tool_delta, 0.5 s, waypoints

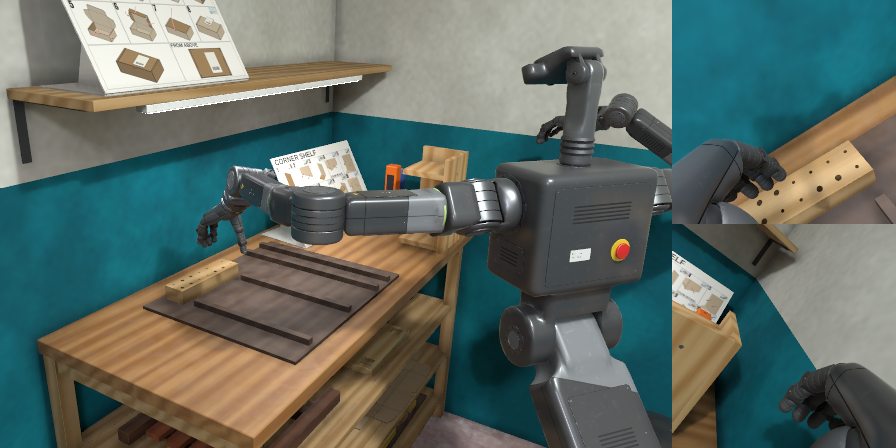R 638 336 1658, -25 91 34, -52 -42 74, 70, tips 15 4 124, 21 89 125, 4 89 125, -12 90 122, -28 92 108. L -252 538 1336, 8 98 16, 84 1 -53, 87, tips 15 4 124, 21 -98 125, 4 -98 125, -13 -97 122, -27 -97 106. Base. Camera 689, 1 34 94, 100 -3 0

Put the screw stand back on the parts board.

R500500500500500500501t500500500i500500500m500500500r500500500l500500500 L502514494499500500501t500500500i500500500m500500500r500500500l500499500 B500500500
